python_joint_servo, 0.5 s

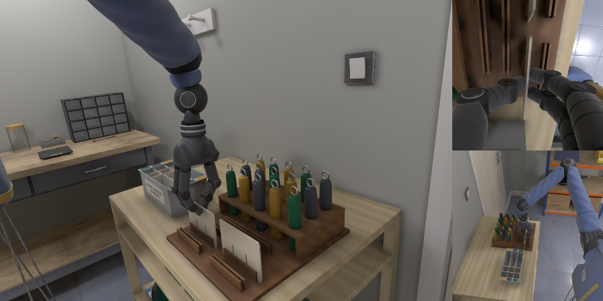R joints -12 110 -4 127 -69 9 -41, 467 -574 109, -7 1 -100, -98 17 7, 0, tips 0 -13 177, 15 10 178, -15 9 178. Torso joints 708. Base. Camera 67 -1084 432, 68 67 -28, 68 -73 -10
arm.servo_j([-0.202, 1.912, -0.064, 2.214, -1.199, 0.153, -0.712])
arm.gripper.move(0.000)
arm.move_thumb(0.000, -0.013, 0.177)
arm.move_index(0.015, 0.010, 0.178)
arm.move_middle(-0.015, 0.009, 0.178)
torso.move(0.708)
base.move(0.000, 0.000, 0.000)

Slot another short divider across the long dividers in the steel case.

arm.servo_j([-0.152, 1.930, -0.074, 2.222, -1.217, 0.190, -0.709])
arm.move_thumb(0.000, 0.009, 0.165)
arm.move_index(0.015, -0.006, 0.170)
arm.move_middle(-0.015, -0.009, 0.169)
